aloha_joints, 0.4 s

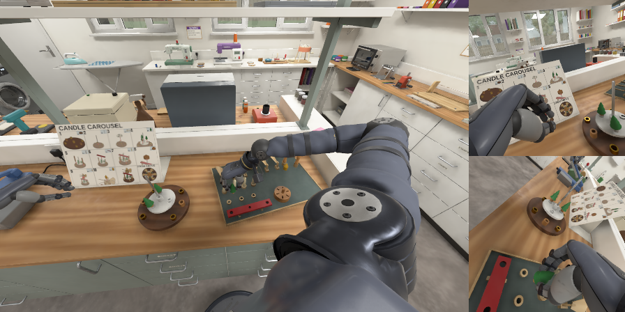R joints 58 85 -82 121 84 -35 -15, 412 -306 95, -1 -1 -100, 68 73 -1, 16, tips 15 28 124, 24 59 125, 6 59 125, -10 41 59, -21 41 53. L joints 64 32 -53 52 122 -61 -42, 685 152 212, -9 -62 -78, -69 60 -40, 5, tips 15 -37 125, 21 -57 126, 4 -57 126, -12 -57 122, -28 -60 109. Torso joints 781. Base. Head -41 43. Camera 112 -55 637, 55 -48 -68, -66 -75 0
[1.122, 0.565, -0.921, 0.901, 2.125, -1.069, -0.725, 0.05, 0.015, -0.037, 0.125, 0.021, -0.057, 0.126, 0.004, -0.057, 0.126, -0.012, -0.057, 0.122, -0.028, -0.060, 0.109, 1.017, 1.491, -1.440, 2.108, 1.467, -0.615, -0.266, 0.17, 0.015, 0.028, 0.124, 0.024, 0.059, 0.125, 0.006, 0.059, 0.125, -0.010, 0.041, 0.059, -0.021, 0.041, 0.053, 0.781, 0.000, 0.000, 0.000, -0.723, 0.750]

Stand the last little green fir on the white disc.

[1.122, 0.564, -0.921, 0.900, 2.125, -1.070, -0.726, 0.05, 0.015, -0.036, 0.125, 0.021, -0.057, 0.126, 0.004, -0.057, 0.126, -0.012, -0.057, 0.122, -0.028, -0.059, 0.109, 1.149, 1.321, -1.545, 2.192, 0.898, -0.765, 0.573, 0.02, 0.015, 0.033, 0.123, 0.023, 0.056, 0.124, 0.006, 0.055, 0.124, -0.010, 0.041, 0.059, -0.021, 0.041, 0.053, 0.781, 0.000, 0.000, 0.000, -0.721, 0.751]
